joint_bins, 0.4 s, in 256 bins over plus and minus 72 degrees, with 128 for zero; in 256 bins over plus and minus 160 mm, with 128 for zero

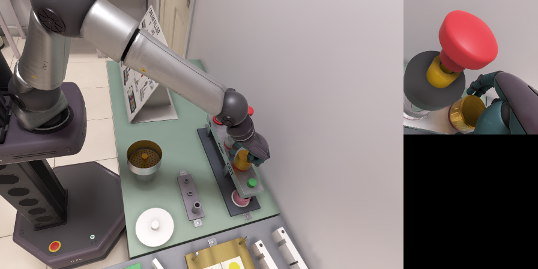R joints 44 35 18 80 0 32 -18, 604 -289 939, -3 0 -100, 97 -25 -3, 64, tips 15 8 124, 24 86 125, 7 86 126, -10 41 62, -22 39 57. Torso joints 586. Base. Camera 258 -582 1476, 34 56 -75, 93 -31 19

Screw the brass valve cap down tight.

135 160 157 84 121 191 55 166 128 128 128 128 128 128 128 128 128 128 128 130 128 128 130 128 128 128 128
